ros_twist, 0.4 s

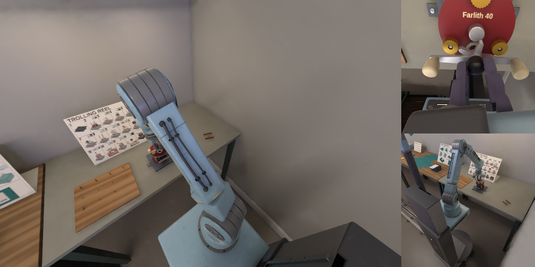R 526 37 947, 0 0 -100, 27 -96 0, 18. Base. Camera 5 135 1513, 57 -44 -70, -61 -79 0

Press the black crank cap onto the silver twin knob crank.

twist: {linear: {x: 0.000, y: 0.004, z: 0.003}, angular: {x: 0.00, y: 0.00, z: 0.00}}
gripper: {position: 0.033}
cmd_vel: {linear: {x: 0.000, y: 0.000}, angular: {z: 0.000}}
